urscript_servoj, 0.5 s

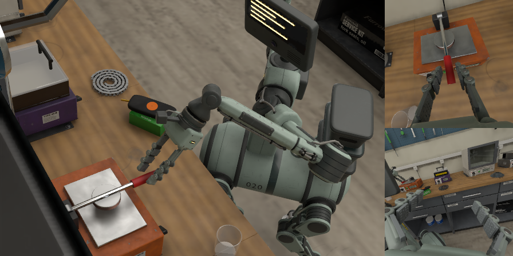R joints 8 59 83 134 -49 92 36, 262 -303 224, 72 68 -14, 58 -70 -42, 116. L joints 51 128 -23 111 -83 82 44, 352 606 170, 45 45 -77, 71 -71 0, 36. Torso joints 226. Camera 160 1458 1237, 8 -69 -72, -97 -22 10
servoj([0.1461, 1.0247, 1.4550, 2.3336, -0.8543, 1.5981, 0.6361]) # right
rq_move(0) # right
servoj([0.8869, 2.2389, -0.4085, 1.9290, -1.4426, 1.4360, 0.7748]) # left
rq_move(177) # left
set_torso([0.226])

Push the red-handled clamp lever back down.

servoj([0.8699, 2.3421, -0.2164, 1.8952, -1.2697, 1.5957, 0.7497]) # left
rq_move(56) # left
